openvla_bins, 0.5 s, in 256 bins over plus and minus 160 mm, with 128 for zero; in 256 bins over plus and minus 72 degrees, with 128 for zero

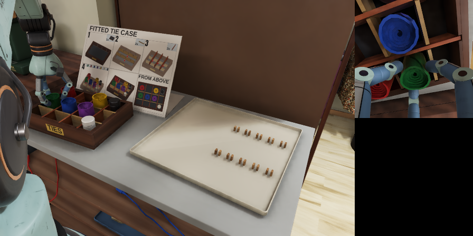R -407 -67 880, -3 85 52, -95 14 -28, 41, tips 0 -28 146, 25 15 147, -25 14 146. Base. Camera 488, 1 -85 -53

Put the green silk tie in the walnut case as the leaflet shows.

128 129 129 128 128 128 103 128 120 128 135 132 128 121 133 128 128 128 128
